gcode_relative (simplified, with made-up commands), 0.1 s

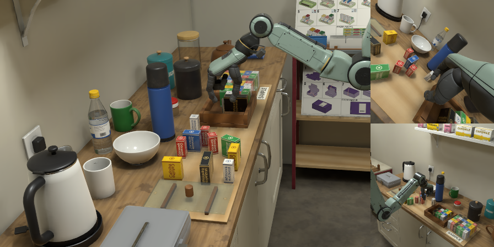R 611 -77 143, 4 -1 -100, 100 2 3, 22, tips 19 27 148, 20 84 150, 8 52 89, -14 49 80. Camera 598 1454 776, 9 -90 -42, -99 -5 -9

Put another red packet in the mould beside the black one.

G91 G1 X5.6 Y16.0 Z-0.2 A-0.1 B0.0 C1.3 S19.4
M100 (thumb) -0.1 -3.2 0.2
M100 (index) 0.1 2.9 -0.1
M100 (middle) 0.0 0.4 2.4
M100 (ring) 1.0 -0.2 2.3
